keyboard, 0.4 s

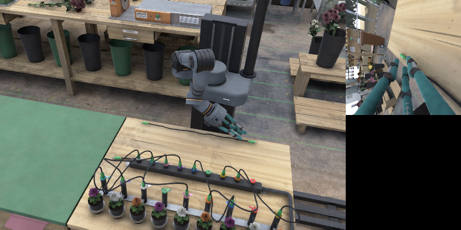R 356 1014 1105, 80 57 -18, -47 41 -78, 26. Base. Camera 1861, 1 63 78, 100 -2 0

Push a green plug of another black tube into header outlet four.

> d26 f7 s4
